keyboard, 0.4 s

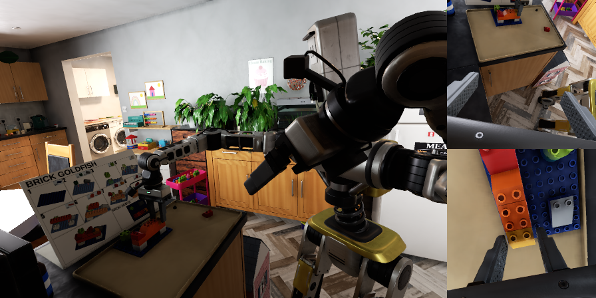R -266 433 767, 0 100 -1, -89 0 45, 39. L 81 130 338, -40 68 62, 83 -3 56, 110. Base. Camera 1413, -2 25 97, 100 7 0

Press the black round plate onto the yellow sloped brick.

R> d2 r22 w14 k3 e2 j2
